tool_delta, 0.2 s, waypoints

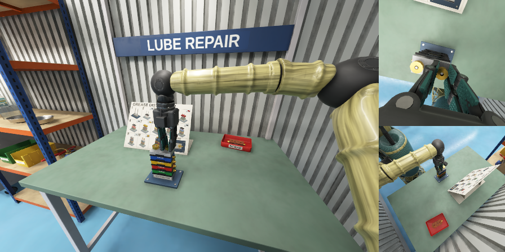R -85 259 440, -1 100 0, 96 1 -28, 23. Base. Camera 435, 0 38 93, 100 0 0

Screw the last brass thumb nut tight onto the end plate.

R499500501499500556491 B500500500
